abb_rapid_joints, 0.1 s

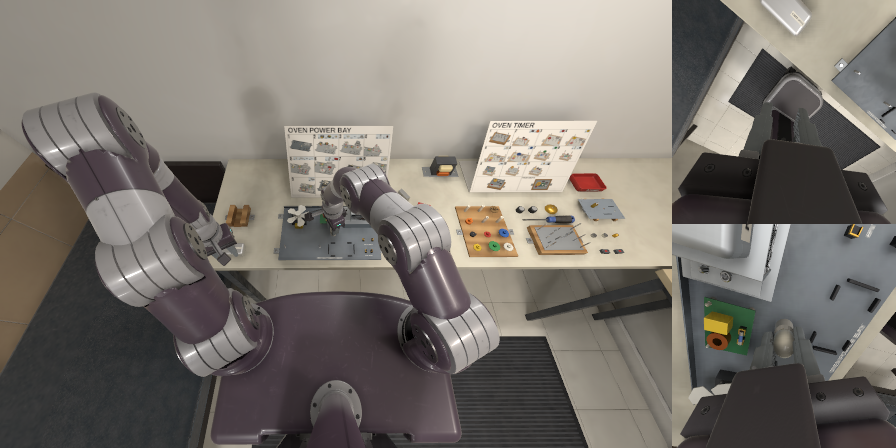R joints -25 65 31 55 0 29 88, 481 8 48, 0 0 -100, -89 -46 0, 24. L joints 29 29 17 128 1 6 -2, 307 328 206, 0 0 -100, 47 -88 0, 29. Torso joints 907. Base. Camera 10 2 910, 50 0 -87, -1 -100 0
T_ROB_R: MoveAbsJ [-25.0,64.8,31.1,54.7,0.0,29.3,87.8], vmax, fine, tool0;
T_ROB_R: g_MoveTo 24.0;
T_ROB_L: MoveAbsJ [29.3,29.4,17.1,127.5,0.6,5.6,-1.9], vmax, fine, tool0;
T_ROB_L: g_MoveTo 29.4;
Set_torso [906.9];
Set_base [0.0,0.0,0.0];

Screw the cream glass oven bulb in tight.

T_ROB_R: MoveAbsJ [-25.0,64.6,31.1,54.8,-0.1,29.4,88.5], vmax, fine, tool0;
T_ROB_R: g_MoveTo 20.0;
T_ROB_L: MoveAbsJ [29.2,29.4,17.1,127.6,0.6,5.5,-1.8], vmax, fine, tool0;
Set_base [-0.1,0.1,0.0];
